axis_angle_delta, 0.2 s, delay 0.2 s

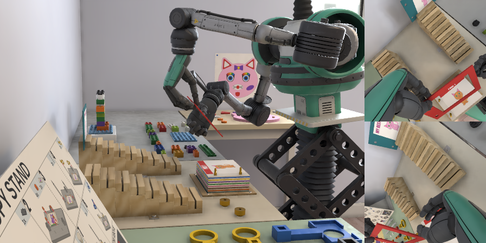R 399 75 169, 15 99 -3, 60 -11 -79, 15, tips 15 32 124, 21 61 126, 4 62 126, -12 62 122, -28 64 109. L 447 227 242, -59 -3 -81, -81 13 58, 0, tips 15 -38 124, 20 -52 126, 4 -52 124, -13 -50 122, -28 -50 109. Base. Camera 664 1334 391, -17 -97 -17, -99 17 1

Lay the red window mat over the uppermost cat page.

right position: 1.4 0.0 3.0; rotation: 0.44 -0.88 0.16 12.7; gripper: 1.5; thumb: 0.0 0.0 0.0; index: 0.0 0.0 0.0; middle: 0.0 0.0 0.0; ring: 0.0 -0.1 0.0; little: 0.0 -0.1 0.0
left position: 0.0 0.0 0.0; rotation: -0.65 -0.75 0.09 0.1; thumb: 0.1 -1.3 -0.5; index: 0.0 0.9 -0.4; middle: 0.0 0.1 -0.1; ring: 0.0 0.2 -0.1; little: 0.0 0.0 0.0
base: 0.0 0.0 0.0
